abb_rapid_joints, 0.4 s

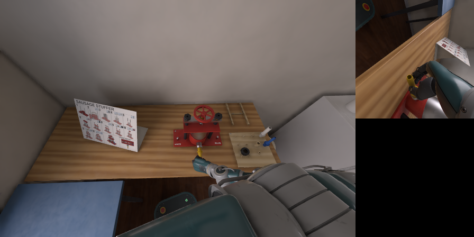R joints -19 57 -50 108 -42 -28 16, 285 -234 51, 58 -40 -71, 31 91 -26, 11, tips 15 33 124, 24 60 126, 6 59 125, -10 43 56, -22 41 51. Torso joints 899. Base. Camera 117 -29 839, 53 -18 -83, -33 -94 0
MoveAbsJ [-18.6,57.5,-49.8,107.8,-42.1,-27.9,15.9], vmax, fine, tool0;
g_MoveTo 11.1;
Set_thumb [15.3,33.0,124.2];
Set_index [24.2,59.6,125.7];
Set_middle [6.3,58.6,124.8];
Set_ring [-10.5,42.9,55.8];
Set_little [-22.0,41.5,51.1];
Set_torso [899.2];
Set_base [0.0,0.0,0.0];

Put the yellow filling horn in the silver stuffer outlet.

MoveAbsJ [-19.4,55.9,-48.3,106.1,-45.7,-27.2,17.3], vmax, fine, tool0;
g_MoveTo 0.0;
Set_thumb [19.0,57.9,114.2];
Set_index [21.0,43.5,119.5];
Set_middle [5.7,49.4,120.6];
Set_ring [-10.2,42.5,56.0];
Set_little [-21.3,40.7,51.7];
Set_base [0.0,-0.1,0.0];
